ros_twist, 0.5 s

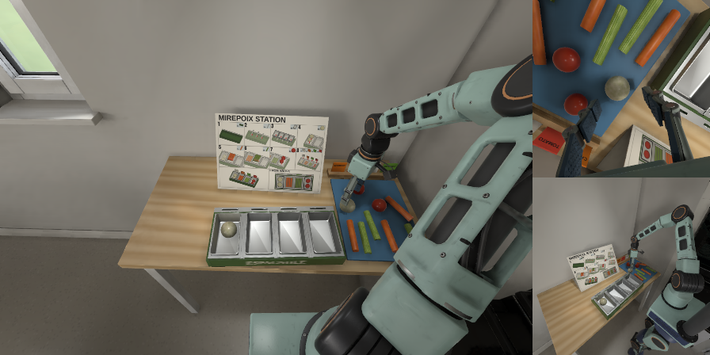R 488 -171 959, -1 1 -100, -72 70 1, 76. Base. Camera -1 133 1580, 67 -1 -74, -1 -100 0

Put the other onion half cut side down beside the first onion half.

twist: {linear: {x: 0.003, y: -0.013, z: -0.013}, angular: {x: 0.01, y: -0.01, z: 0.02}}
gripper: {position: 0.076}
cmd_vel: {linear: {x: 0.000, y: 0.000}, angular: {z: 0.000}}
